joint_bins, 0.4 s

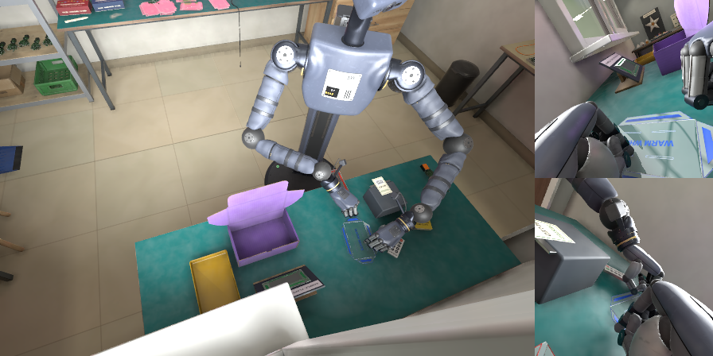R joints 40 16 -75 97 19 -35 34, 465 150 801, 17 38 -91, 56 72 41, 0, tips 21 44 80, 17 48 124, 6 44 74, -10 41 66, -22 39 60. L joints 42 54 -65 84 125 -24 -55, 575 213 792, 16 -42 -89, -72 57 -39, 0, tips 22 -44 80, 18 -45 124, 6 -44 74, -10 -40 66, -22 -39 60. Torso joints 675. Base. Camera 1010 -158 1784, -54 -5 -84, -18 98 6

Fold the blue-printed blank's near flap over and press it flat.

126 128 128 125 127 130 128 0 128 128 128 128 128 128 128 128 128 128 128 128 128 128 128 128 128 128 128 128 128 128 0 128 128 128 128 126 129 128 128 128 128 128 128 128 128 128 128 128 128 128
